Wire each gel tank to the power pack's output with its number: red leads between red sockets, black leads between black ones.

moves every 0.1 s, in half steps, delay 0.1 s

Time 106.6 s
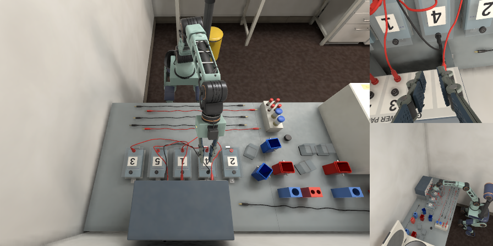C563 R515661303497588452598512516024e503609423

R412532570532464531500
R412532568532464531500
R414530567532464531500
R414528567532466531500
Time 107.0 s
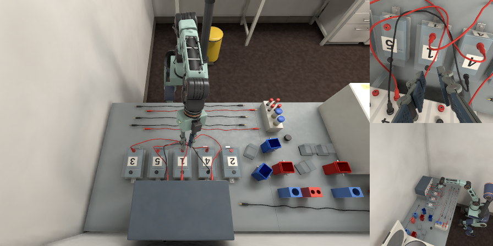C563 R496668318486594470585526545024e499607426

R414528565534466531500
R416528565532464531503
R416528565532464531503
R416528565532466531500
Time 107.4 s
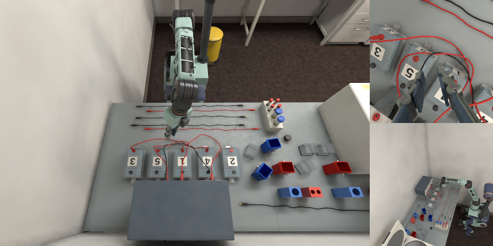C563 R478674332470594486563530572027e497605430

R414530565532466531500
R414528567530466531500
R412528568529466529500
R410532568529466529500
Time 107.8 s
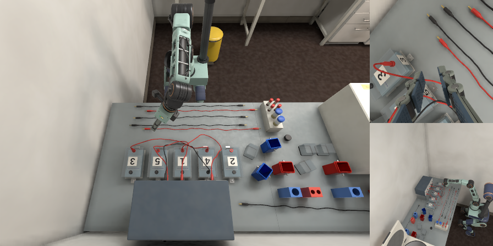C563 R459680346451587497535523591027e496603435

R410544564529466529500
R416558555527468528500
R437570533520476521500
R456574516515484514500
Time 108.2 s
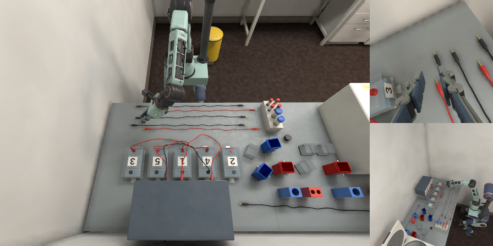C563 R440691359434575499508508599027e495602438

R472568505510490510500
R482554501507494507500
R492530499503496504500
hold
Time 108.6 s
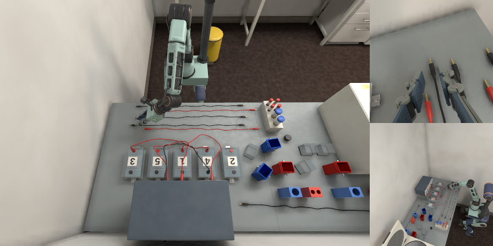C563 R435704360429571500500500600027e494605431

hold
R500500500
R496504501500500500496
R472522501
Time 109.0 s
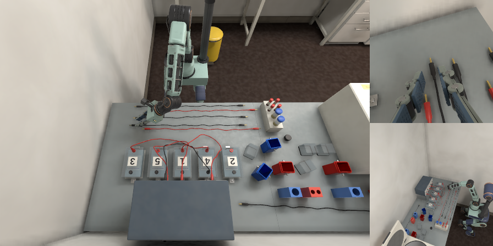C563 R435705360429571499500501600027e494605431

R451540500500502498500
R460538501
R482524501500500500500
R498512500
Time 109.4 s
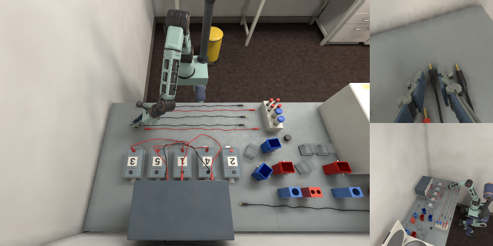C563 R427711360430571500501501600023e492607427

R500508500
R500506500
hold
R500506500500500498490
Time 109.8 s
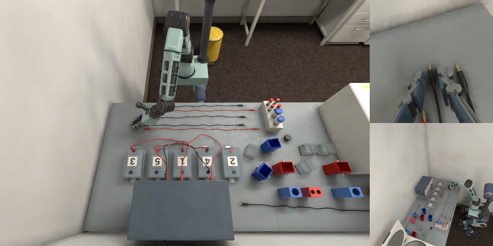C563 R427712360429571500501501600023e492607426

R500506500500500498490
R500506498500500500490
R501506496500498500485
hold
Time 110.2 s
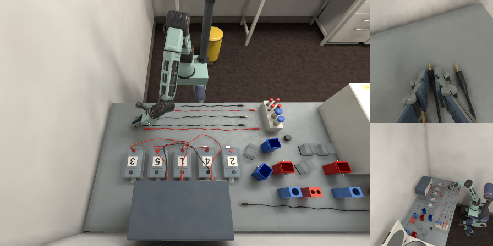C563 R427712360429571500501501600010e492607426

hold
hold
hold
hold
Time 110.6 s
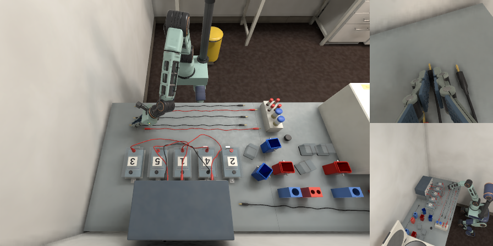C563 R427712360429571500500501600010e492607426

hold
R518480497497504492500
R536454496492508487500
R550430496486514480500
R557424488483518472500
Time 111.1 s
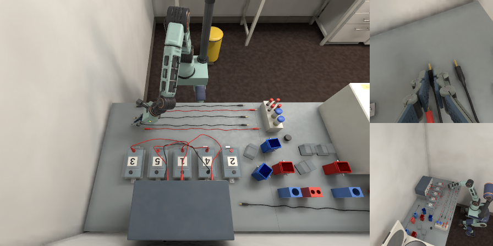C563 R433704360435576499506507600010e493604433

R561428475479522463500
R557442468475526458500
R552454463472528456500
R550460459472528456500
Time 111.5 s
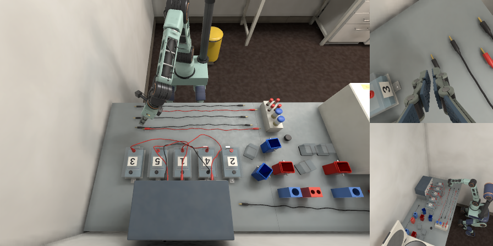C563 R445691354460591493528519594000e491601440

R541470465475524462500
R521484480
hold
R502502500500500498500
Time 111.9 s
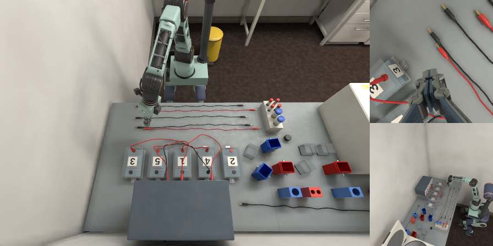C563 R451686349474596487541523588000e490601441

hold
hold
R497510505506494509510
R491522510512488520500
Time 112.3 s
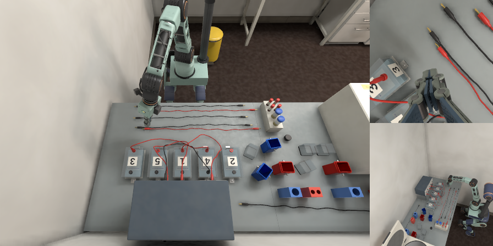C563 R450687349473595487540523589000e490601441

R488534512517482528500
R485540517522478533514
R483544519525478538500
R483544519525476540508
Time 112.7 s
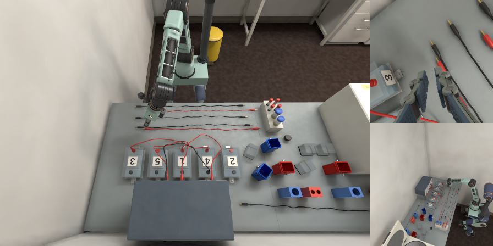C563 R447696353452588496521516597017e493602436

R485540517523476537500
R486532515520480531504
R490526510516484524500
R491522508511488518500
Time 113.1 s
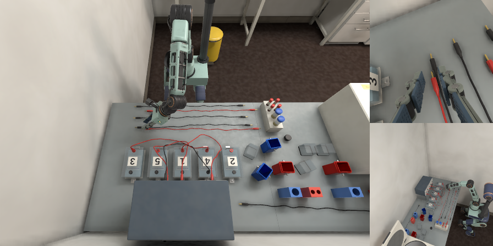C563 R445703356433574499503504600027e496605431

R495514507506494511500
R500504502503498504500
hold
hold
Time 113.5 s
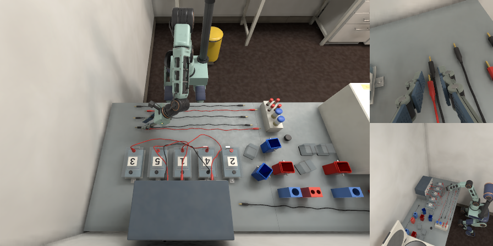C563 R444705356429571499500501600027e497606429

R472498501500502500497
R447500501500502500496
R451520500500502500500
R472538501
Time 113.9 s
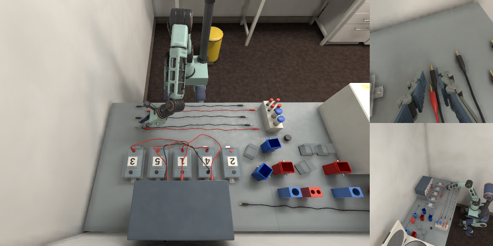C563 R436706357429571500501501600023e495606427

R490534500
R496518501
hold
R500504500
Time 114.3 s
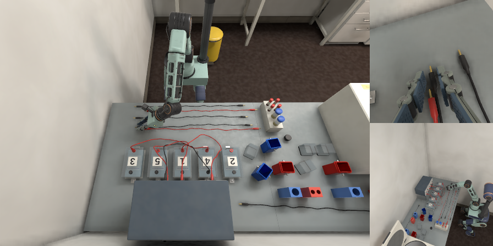C563 R435711357429571500501501600023e494608425

hold
R502502500500500500477
hold
R500500500
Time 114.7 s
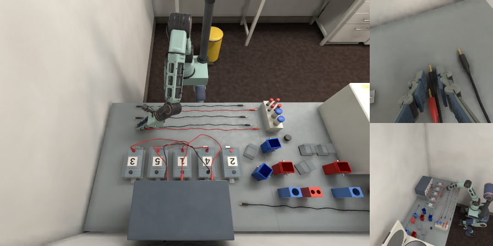C563 R435712357429571500501501600010e494608425

hold
hold
hold
hold
